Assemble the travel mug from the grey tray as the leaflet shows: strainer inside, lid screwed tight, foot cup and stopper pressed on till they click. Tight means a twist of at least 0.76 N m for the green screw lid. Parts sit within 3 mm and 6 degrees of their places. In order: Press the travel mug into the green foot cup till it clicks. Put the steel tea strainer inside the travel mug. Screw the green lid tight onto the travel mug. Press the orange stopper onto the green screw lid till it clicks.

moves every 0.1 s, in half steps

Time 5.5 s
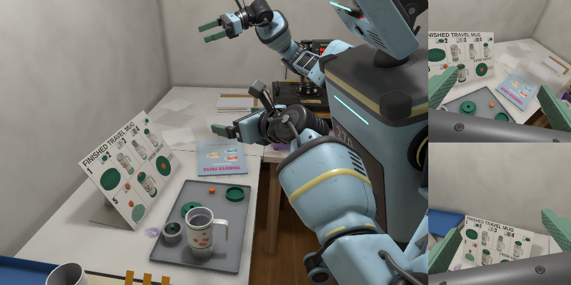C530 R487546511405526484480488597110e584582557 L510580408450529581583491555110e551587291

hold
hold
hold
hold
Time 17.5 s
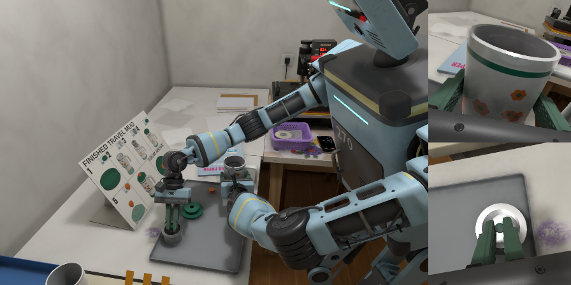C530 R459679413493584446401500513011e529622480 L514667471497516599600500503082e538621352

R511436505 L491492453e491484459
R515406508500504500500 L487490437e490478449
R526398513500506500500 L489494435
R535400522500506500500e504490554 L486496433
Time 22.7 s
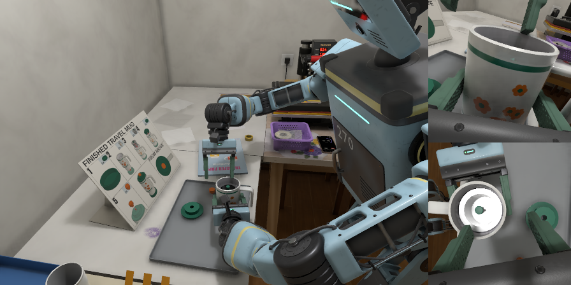C530 R498652443499591458401495491076e547619525 L507669441496516599600499504083e537615331

R456556535523468509500
R447568526524466513500
R441570513520468518500
R445546498516468516500
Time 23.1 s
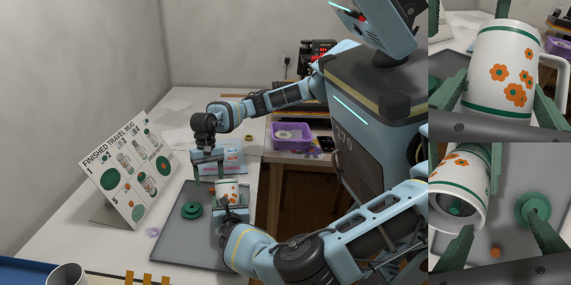C530 R490662448505596472405496468075e541618519 L506670440495516599600499505083e538616329

R451534495518466514500
R449542494518466514500
R445550490518468516500
R442554488518468518500
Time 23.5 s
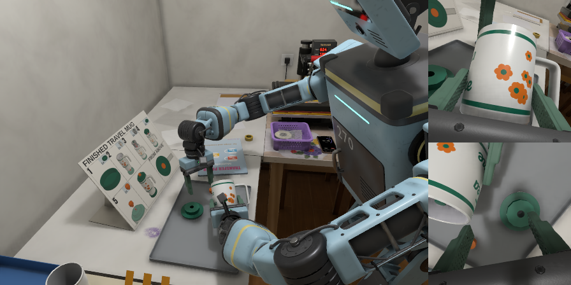C530 R480669447507599488419498442074e533615508 L506670439494522597600497506082e537612328

R446558488516468518500
R461542490516468514500
R475544493513476509500
R485546496507486505500
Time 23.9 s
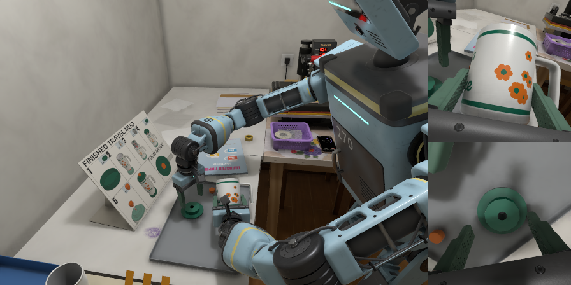C530 R473679445501600499433500426074e529615497 L507670439497517598600500503082e537614329

R494530499502494504500
hold
hold
hold
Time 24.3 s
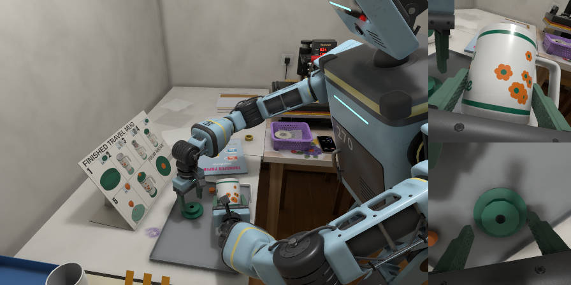C530 R472681445500600500434500425074e529616496 L507670439497517598600500503082e537614329

R505474506496500500500
R511446511490500499530
R522438518478502499500
R533446522465502496500
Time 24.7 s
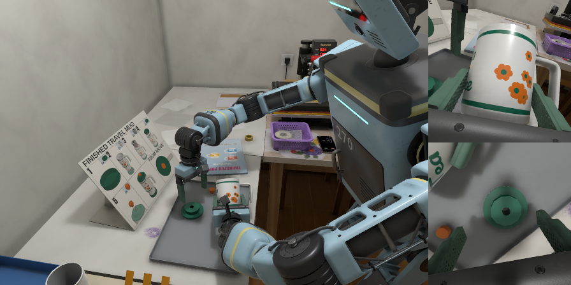C530 R476671447500599488434491426103e531614505 L507670439497517598600500503082e537614330

R539454528461500496500
R541456527461500496500
R547460523461502496500
R553460520461502496500
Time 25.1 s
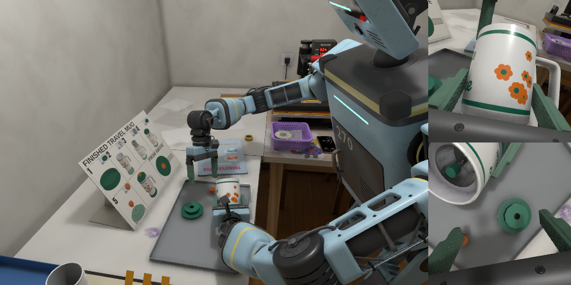C530 R486661453502591459432471432104e542615523 L507670439497517598600500503082e537614329

R556464518461500496500
R560466513461500496500
R563470507461502494500
R561476501463502496500
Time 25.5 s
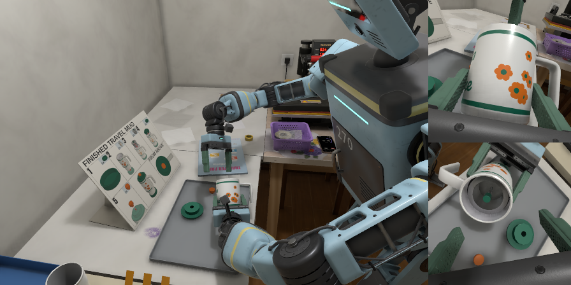C530 R499653455503576435431454444104e557615536 L507670439497517598600500503082e537614329

R549494488472500497500
R534510478482500498500
R516512482490500497500
hold
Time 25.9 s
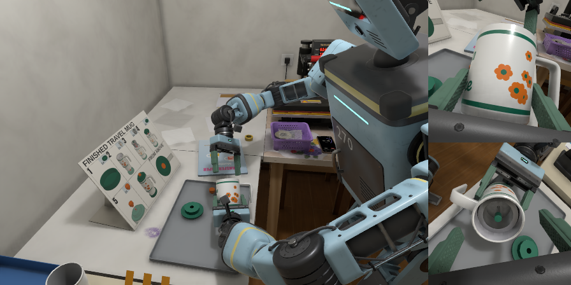C530 R505654452503567426430448450104e564617540 L507670439497517598600500503082e537614329

hold
hold
R501520488
R501536474
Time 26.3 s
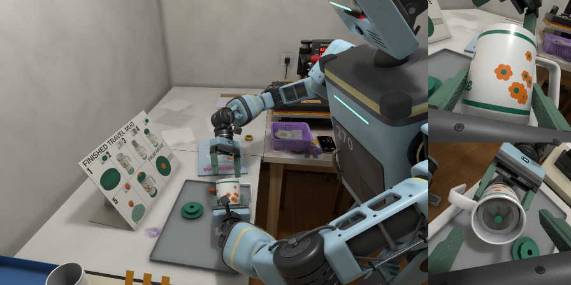C530 R505656451503567426430448450104e564618539 L507670439497517598600500503082e537614329

R500540468
R500534468
R501526476
R500516484500500500460
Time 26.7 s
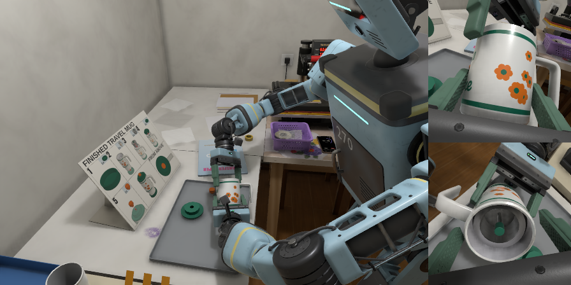C530 R506664444504567426430449450104e562623535 L507670439497517598600500503082e537614329

R499508492500500500460
R500504496500500500460
R500502500500500500460
R500502500500500500490
R500502500500500500490
R500502500500500500490
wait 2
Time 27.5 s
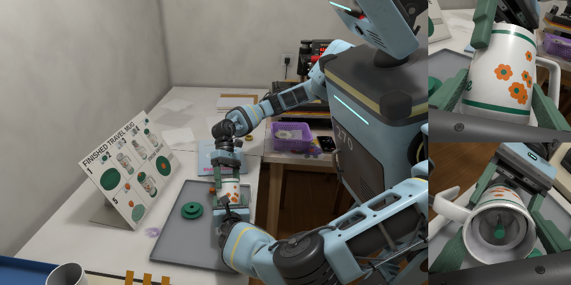C530 R506664443504567426430449450083e562623534 L507670439497517598600500503082e537614329

L500502502504500502512
R498500498 L500500502
R500494496506500501500 L500498502
R499486494514500502500 L500500502502500500500
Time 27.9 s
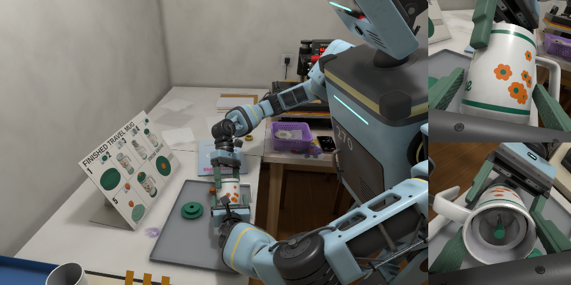C530 R506664443504569427430449449083e561623534 L507670439497517599600500503094e537614329

R499482492522500501500
R499482490528500501500
R501482488532500502500
R501482488532500502500
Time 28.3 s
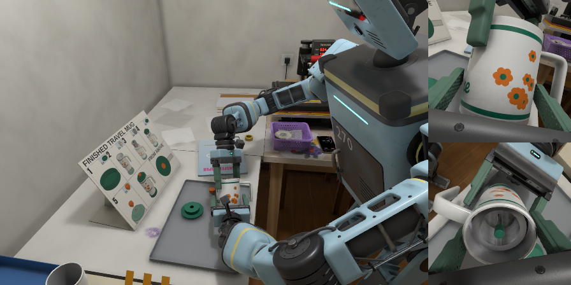C530 R506661441503583445431461439083e553620530 L507670440497516599600500503094e537615329

R501484488532500502500 L500500500
R500488486532500502500
R500494486532500502500
R500496486534500502500
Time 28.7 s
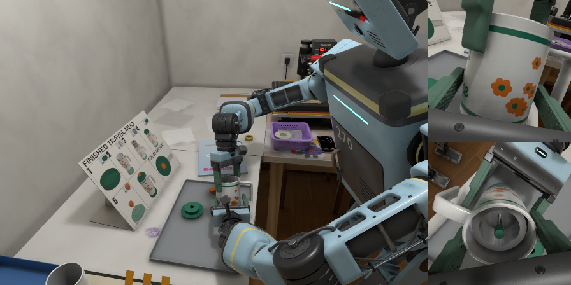C530 R506659438501595469432478430083e543617521 L507669440497516599600500503094e537615330

R500498486532500500500
R500500486530500501500
R501502490526500501500
R501502492520500502500
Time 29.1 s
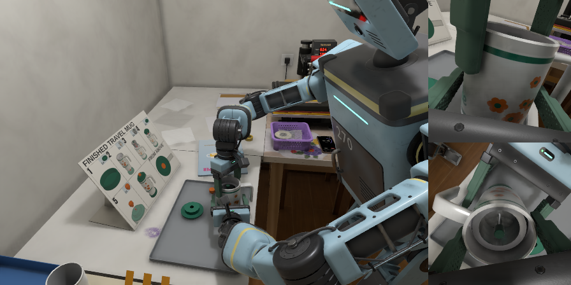C530 R506659435501600493432495427083e534616510 L507669440497516599600500503094e537615330

R501504494512500501500
R502506496506500499500
R502506500
R502504500
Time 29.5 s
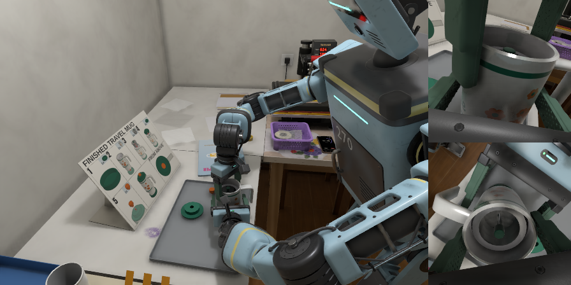C530 R506661434500600499432500427083e532616506 L507669440497516599600500503094e537615330

R502504500500500500500 L500500500500500500460
L500500500500500500460
L500500500500500500460
R500504502 L502500500500500500490
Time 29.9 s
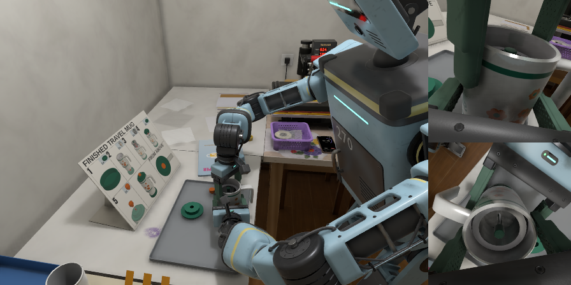C530 R506661434500600500432500427083e532616506 L507670440497516599600500503082e537615330

L502500500500500500490
L502500500500500500490
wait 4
R500500502
R500498502502500502517
hold
R500498500500500500500
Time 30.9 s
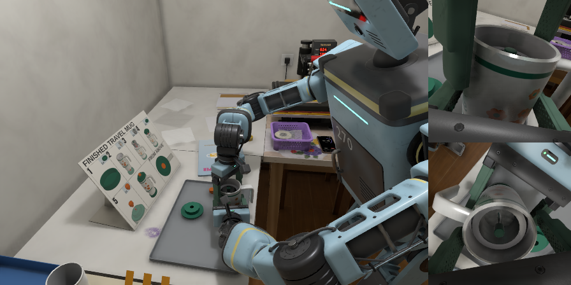C530 R506660434500600500432500427097e532615506 L507670440497516599600500503082e537615329

hold
R500494500
R498470502e488476503
R489448507e479444512
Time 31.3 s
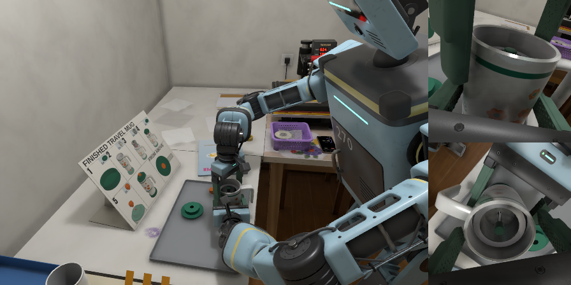C530 R506657434500600500432500427100e531613507 L507670440497516599600500503082e537615329

R465460528e485440524 L500504500
R439488549e497462528 L500506500
R425522549500498498500
R416544538500496500474
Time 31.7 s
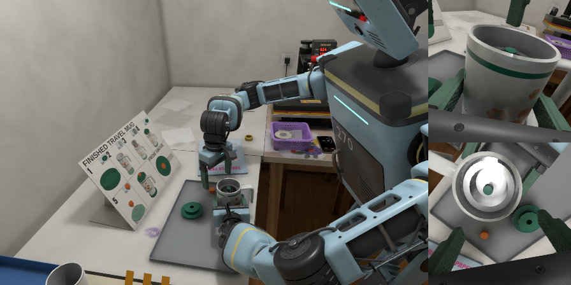C530 R494654443500600500432500427100e530605511 L507670440497516599600500503082e537615329

R418560519
R420568503500498500500
R427576496
R441580493500498502500
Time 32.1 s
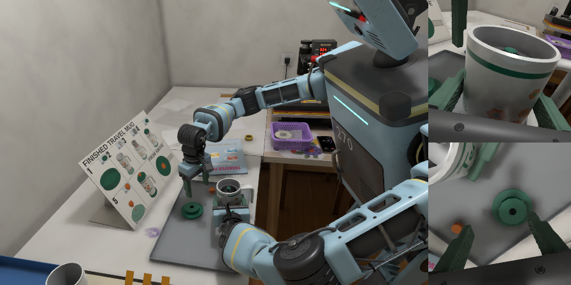C530 R479666445501600500433501426074e527608503 L507670440497516599600500503082e537615329

R463574494
R483560496
R496536498
hold
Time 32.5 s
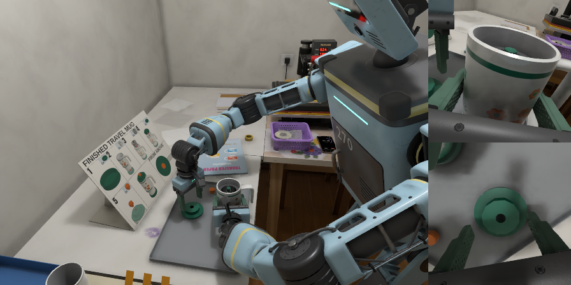C530 R472681445500600501434501425074e527613497 L507670440497516599600500503082e537615329

R500502500
hold
R500504498
R500514498
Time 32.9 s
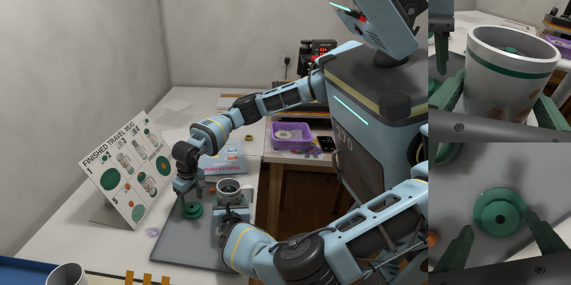C530 R472682445500600501434500425074e527613497 L507670440497516599600500503082e537615329

R502524496
R502524496
R500518498498500500460
R498510500498500500460
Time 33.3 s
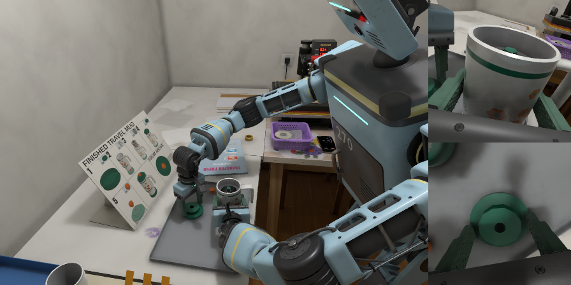C530 R473687444500600500434500425064e528615495 L507670440497516599600500503082e537615329

R498504500500500500460
R500502500500500500460
R500502500500500500490
R500502500500500500490
R500502500500500500490
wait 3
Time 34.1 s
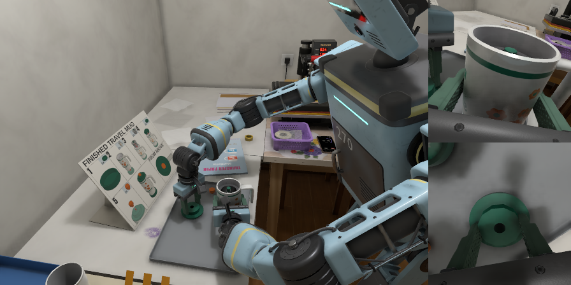C530 R472687444500600500434500425051e528615495 L507670440497516599600500503082e537615329

R504472504500498500500
R511442507500494500500
R517416512500486500500 L500506500500500500500
R530410517502478498500
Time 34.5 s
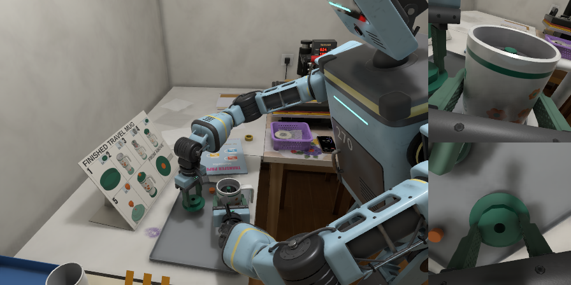C530 R475676445499600500438499422051e528611501 L507670440497516599600500503082e537615329

R536406520502474500500
R540408520500474500500
R546410517500474498500
R551414510500474498500
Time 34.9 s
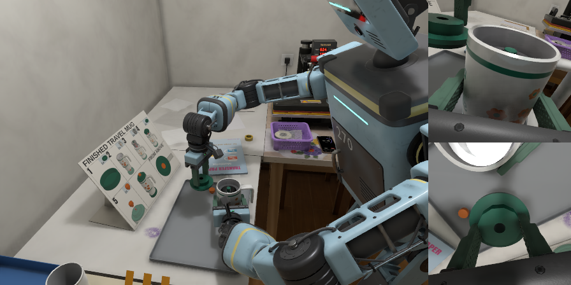C530 R484656449499600500454500411051e529602512 L507670440497516599600500503082e537615329

R560424493500474498500
R568438474500474498500
R573464455500474500500
R572490441500476500500
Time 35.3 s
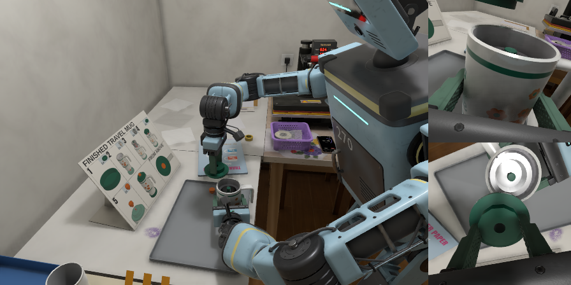C530 R498642444499600499473499404051e529598515 L507670440497516599600500503082e537615329

R556508447502482498500
R538516461500486498500
R518512482
R506504495
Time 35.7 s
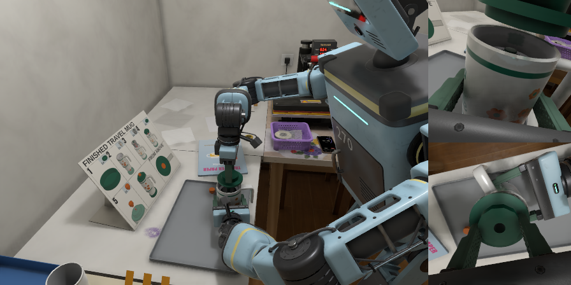C530 R507645435500600500483500401051e527600510 L507670440497516599600500503082e537615329

hold
hold
R493506495
R489514491
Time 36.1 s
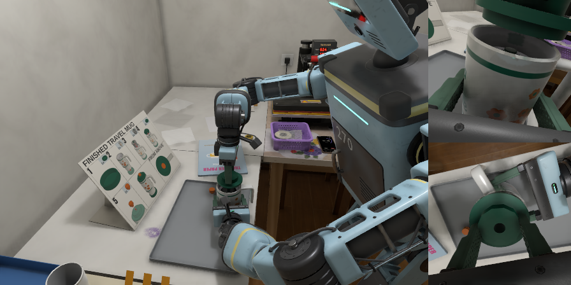C530 R507645435500600499483499402051e527600509 L507670440497516599600500503082e537615329

R493516493
R498516496
R498512500
R498508500
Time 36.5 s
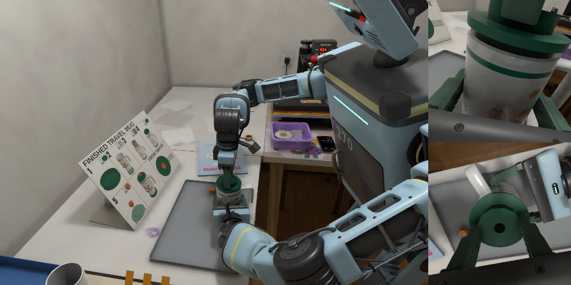C530 R506649434500600500483500401051e527602508 L507670440497516599600500503082e537615329

R500504500
hold
hold
R500502500500546500500
R500504500500590500500
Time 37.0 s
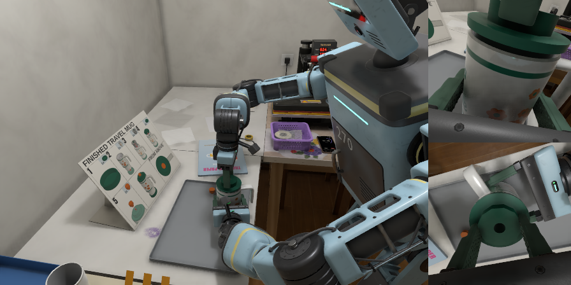C530 R506649434500600499470499405051e527602508 L507670440497516599600500503082e537615330

R500504500502606500500
R500504500502610500500
R500504500500610500500
R500504500500610500500
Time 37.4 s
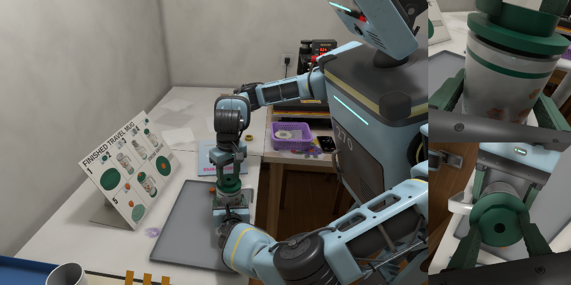C530 R506649434500600499410500456051e528606507 L507670440497516599600500503082e537615330

R500504500500610500500
R500504500500610498500e509528491
R500504500500610498500
R500504500500610500500
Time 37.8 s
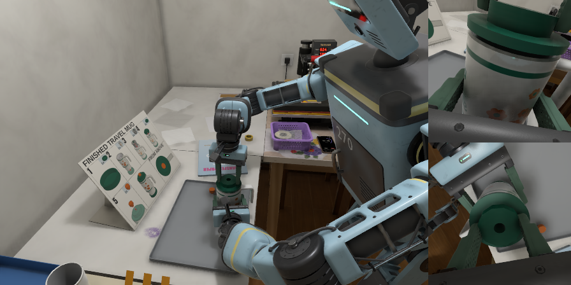C530 R506649434500600500407500536051e530611506 L507670440497516599600500503082e537615330

R500504500500608498500
R498504500500610498500
R500502500500608498500e504514496
R500502500500606500500e502502500
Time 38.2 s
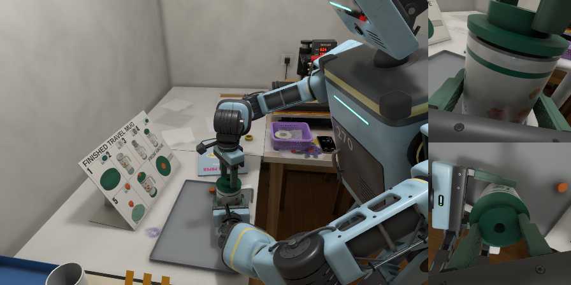C530 R506649434500600500462500592051e531615504 L507670440497516599600500503082e537615330

R500500500500604498500
R498500500500604498500e498496500
R500500500500604500500
R500498500500604500500e498496502
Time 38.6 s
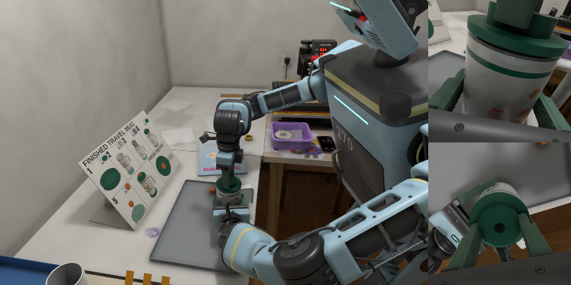C530 R506649434500600500538500592051e531615504 L507670440497516599600500503082e537615330

R500498500500604500500e498494502
R498496500498606500515
R500496500500576500500
R500498500500534500500
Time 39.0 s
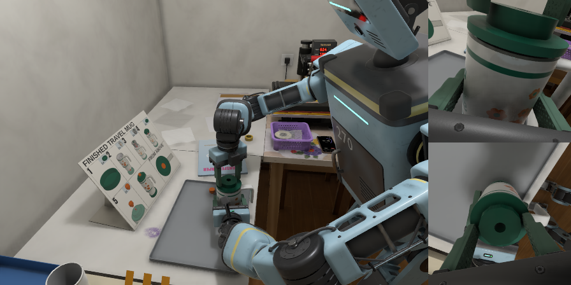C530 R506649434500600500587500549062e531616504 L507670440497516599600500503082e537615330

hold
R500502500500498500500
R500500500500466500500e487466514
R500500500500422500500e475422527
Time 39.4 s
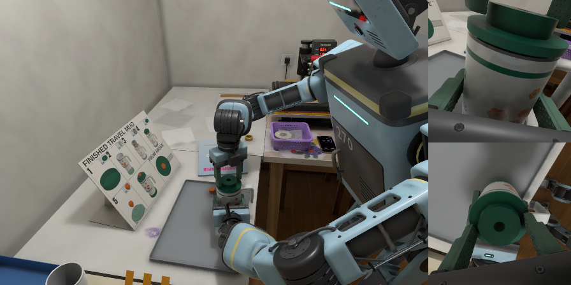C530 R506649434500600500586500551066e530613505 L507670440497516599600500503082e537615330

R498500502500400498500e478424523
R498500502500394498500
R500500500500392500500
R500500500498392500500
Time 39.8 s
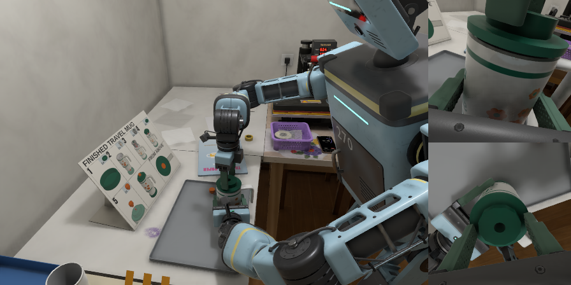C530 R506649434500600500525500597066e527602508 L507670440497516599600500503082e537615330

R500500500500390500500
R500500500500392500500
R500500498500392500500
R498500500500392500500e496480502
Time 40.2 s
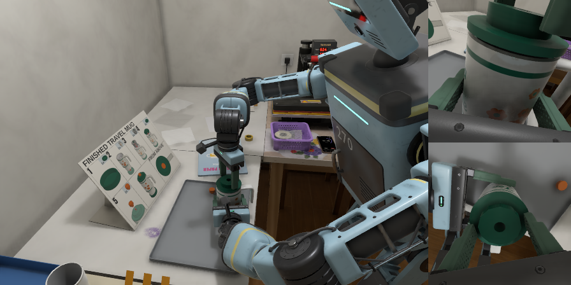C530 R506649434500600500446500584066e527599508 L507670440497516599600500503082e537615330

R500500500500392498500
R500500500500392498500
R500502500500392500500
R498500500498392500500
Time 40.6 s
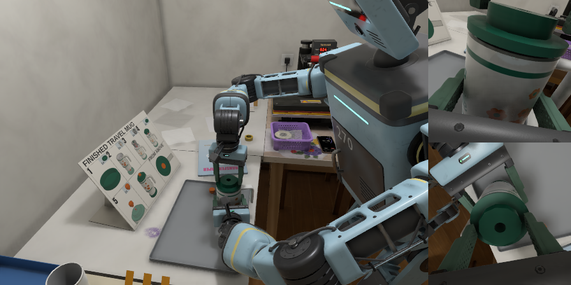C530 R506649434500600500402500518066e526596509 L507670440497516599600500503082e537615330

R500500500498392500500
R500500500500392500500
R500500500500392500500
R498500500500390500500
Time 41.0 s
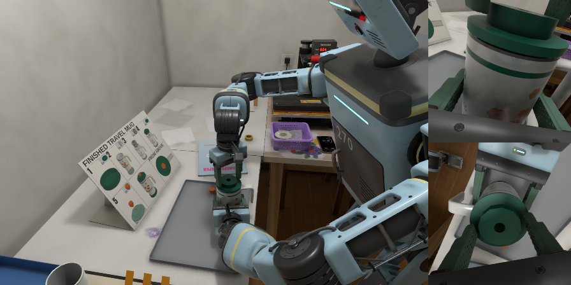C530 R506649434500600500420500440066e526594509 L507670440497516599600500503082e537615330

R500500502500392500500e496482500
R500500500500392500500
R498500500500392500500
R498500500500392498500
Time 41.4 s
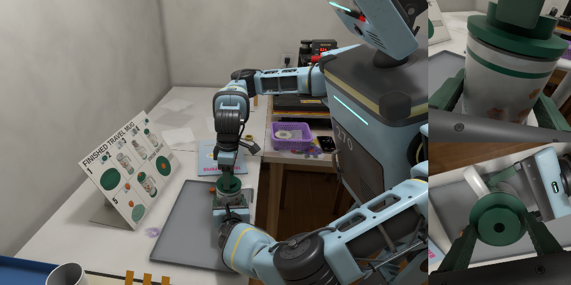C530 R506649434500600500490500401066e525591509 L507670440497516599600500503082e537615330

R500502500500392498500
R500500500500390500500
R500500500500392500500
R500500500500394500500
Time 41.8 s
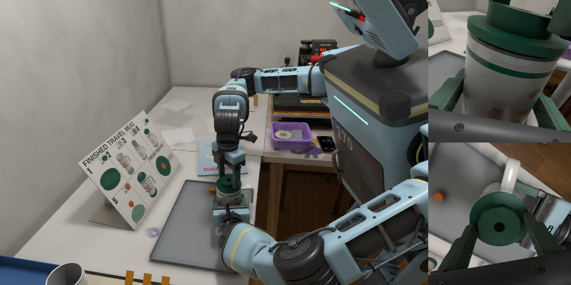C530 R506649434500600500558500418066e525590509 L507670440497516599600500503082e537615330

R500500500500424500500
R500500500500468500500
R498502500500494500500
R498502500500500500460
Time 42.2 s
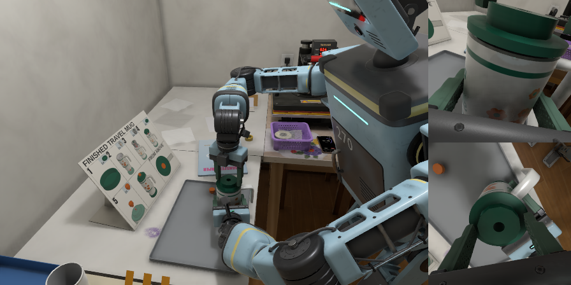C530 R506649434500600500587500451066e525589509 L507670440497516599600500503082e537615330

R500500502500500500460
R500500502500500500460
R500500500500500500490
R500500500500502500490e500492500
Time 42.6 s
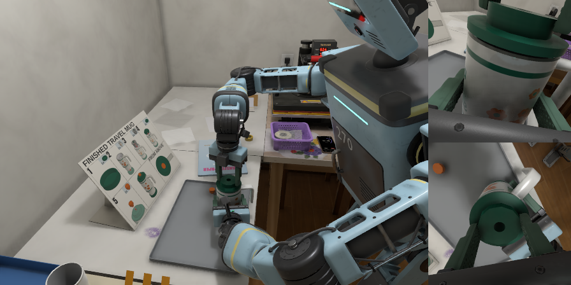C530 R506649434500600500587500451055e525589509 L507670440497516599600500503082e537615330

R500500500500532500490
R500500500500574500500
R500500500500598500500
R500500500500604500500
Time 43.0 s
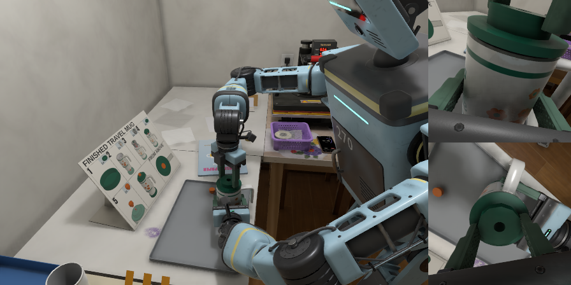C530 R506649434500600500556500417055e525589509 L507669440497516599600500503082e537615330

R500500500500604500500
R500500500500606500500
R502500500500606500500
R502500500500606500500
